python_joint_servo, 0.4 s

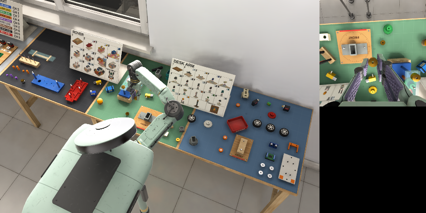R joints 29 108 -85 95 -64 96 -109, 677 183 160, -14 1 -99, 6 100 0, 23. Torso joints 589. Base. Camera -279 -469 1669, 51 26 -82, 41 -91 -3
arm.servo_j([0.513, 1.877, -1.476, 1.660, -1.120, 1.679, -1.901])
arm.gripper.move(0.023)
torso.move(0.589)
base.move(0.000, 0.000, 0.000)

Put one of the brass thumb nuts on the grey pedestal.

arm.servo_j([0.510, 1.909, -1.514, 1.630, -1.089, 1.584, -1.471])
arm.gripper.move(0.012)
